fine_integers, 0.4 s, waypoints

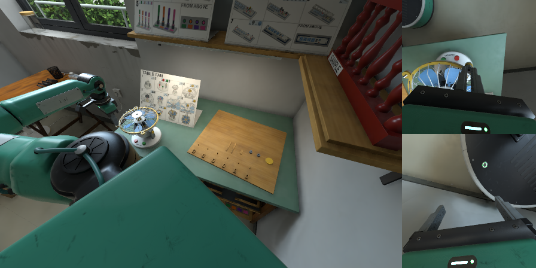R -82 -305 435, 0 1 -100, 64 77 1, 110. L 159 743 967, 0 0 -100, -14 99 0, 9. Base. Head 46 49. Camera 103 59 1472, 46 47 -75, 72 -70 0
-8152,-30473,43521,-10609,-29552,-185,11000,15855,74300,96687,2142,-31336,-58,886,0,0,0,8005,8484

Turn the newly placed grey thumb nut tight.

-8163,-30487,43512,-10608,-29552,-184,11000,15794,74246,96198,-5217,-31018,-36,943,13,-13,0,7986,8486
